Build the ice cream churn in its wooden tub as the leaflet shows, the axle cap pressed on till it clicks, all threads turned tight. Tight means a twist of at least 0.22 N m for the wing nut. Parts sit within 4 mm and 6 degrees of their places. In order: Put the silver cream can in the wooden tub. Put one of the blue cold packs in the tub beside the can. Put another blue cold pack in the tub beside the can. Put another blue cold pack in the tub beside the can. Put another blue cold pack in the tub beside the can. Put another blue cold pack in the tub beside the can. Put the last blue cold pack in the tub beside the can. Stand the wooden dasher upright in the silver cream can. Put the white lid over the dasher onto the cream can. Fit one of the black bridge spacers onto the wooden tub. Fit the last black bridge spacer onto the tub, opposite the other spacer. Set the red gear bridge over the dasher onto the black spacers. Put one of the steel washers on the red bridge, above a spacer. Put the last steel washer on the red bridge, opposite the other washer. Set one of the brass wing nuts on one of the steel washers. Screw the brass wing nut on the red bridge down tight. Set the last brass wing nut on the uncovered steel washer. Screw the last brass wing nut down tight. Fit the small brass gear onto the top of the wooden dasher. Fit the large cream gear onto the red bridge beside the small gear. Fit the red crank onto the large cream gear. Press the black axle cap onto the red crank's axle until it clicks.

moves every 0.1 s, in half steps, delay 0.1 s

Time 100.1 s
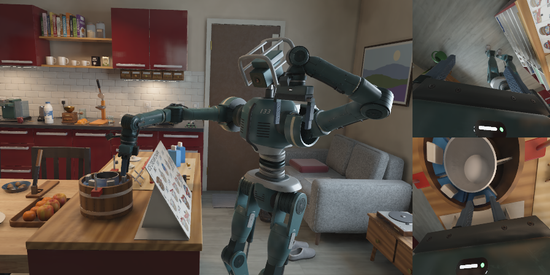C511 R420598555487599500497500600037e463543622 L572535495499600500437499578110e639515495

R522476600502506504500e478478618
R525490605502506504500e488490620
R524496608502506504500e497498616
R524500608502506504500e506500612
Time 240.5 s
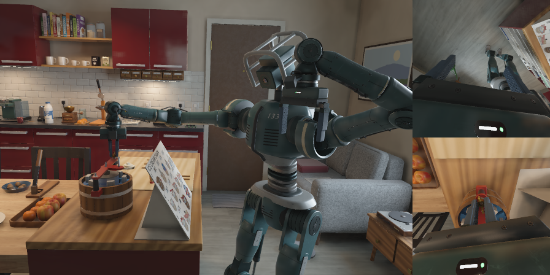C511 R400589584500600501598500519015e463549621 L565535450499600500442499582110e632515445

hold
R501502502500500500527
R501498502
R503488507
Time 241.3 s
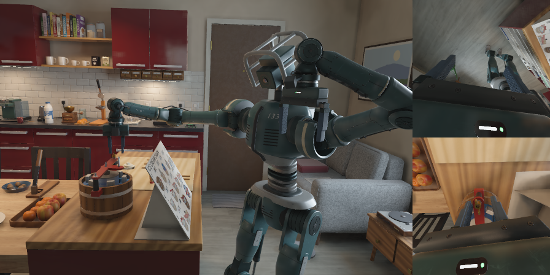C511 R404586590500600501596500526042e465549628 L565535450499600500442499582110e632515445

R535500513499474498500
R536500496499474498500
R529500482500474500500
R513500472500474500500
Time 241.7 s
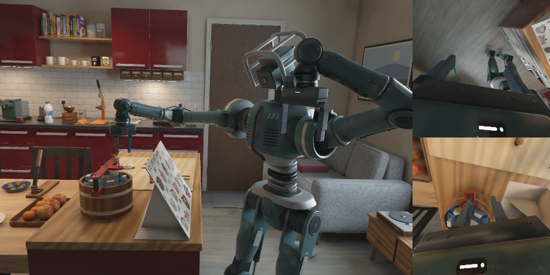C511 R410586591500600500591500542042e467550634 L565535450499600500442499582110e632515445

R500500467499474498500
R486500469499474498500
R471500476500474500500
R462500489500474500500
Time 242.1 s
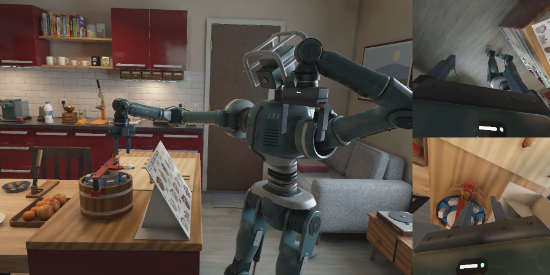C511 R409586585501600501581499559041e466550630 L565535450499600500442499582110e632515445

R458500500498474501500
R460502519501474502500
R467502533501474502500
R484500541501476502500
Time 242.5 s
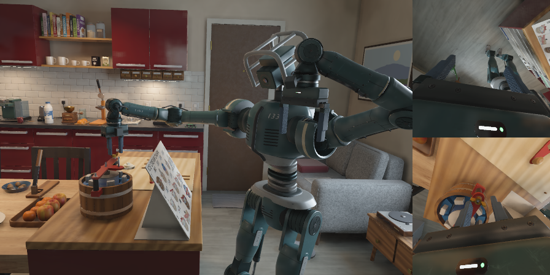C511 R401586586501600501567499574042e464548623 L565535450499600500442499582110e632515445

R500500542501476502500
R512500536500476500500
R524502528500476500500
R533502513500474500500
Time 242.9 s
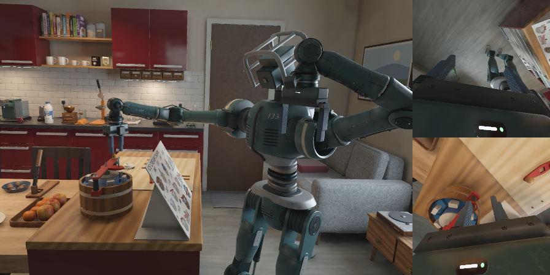C511 R402587594500600500550500586042e466548630 L565535450499600500442499582110e632515445

R532500498500474500500
R526500479501474497500
R516500468501474497500
R501500464500474500500
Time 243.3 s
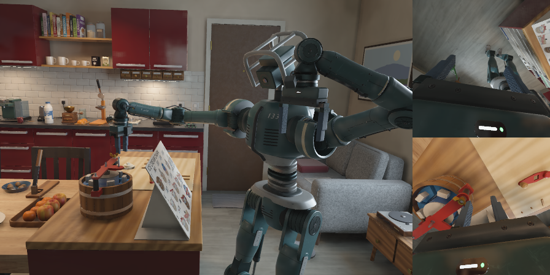C511 R407587593500600501535499594041e467549634 L565535450499600500442499582110e632515445

R486500465500474500500
R470500470500474500500
R463500478498474501500
R458500495498474501500
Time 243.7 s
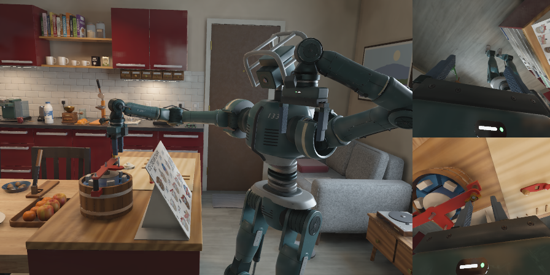C511 R402587586501600501513499599041e464548624 L566535450499600500442499582110e632515445

R456500514500476500500
R466500527501476502500
R479500536501474502500
R494502538501474502500
